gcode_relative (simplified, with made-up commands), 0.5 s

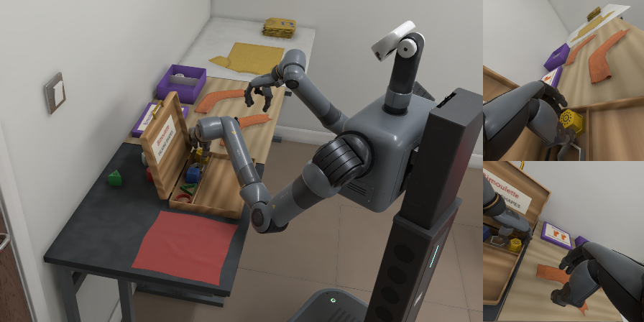R 569 -85 198, 5 1 -100, 99 15 6, 43, tips 17 16 124, 26 75 125, 6 75 125, -13 40 67. L 660 104 53, 14 -7 -99, -85 50 -16, 46, tips 17 -16 124, 26 -79 124, 6 -77 125, -13 -42 62. Base. Camera -396 1210 1102, 50 -64 -58, -76 -65 5

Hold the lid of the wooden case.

T1 G91 G1 X34.4 Y99.2 Z36.0 A0.0 B-2.3 C5.4 S22.0
T1 M100 (thumb) 0.6 7.9 -1.4
T1 M100 (index) -0.7 -5.9 -0.9
T1 M100 (middle) 0.0 -6.3 -0.8
T1 M100 (ring) -0.1 0.0 -2.3
T2 G91 G1 X-35.4 Y56.9 Z26.0 A0.5 B0.8 C6.9 S46.4
T2 M100 (index) -0.4 1.0 1.0
T2 M100 (ring) 0.1 0.7 2.9
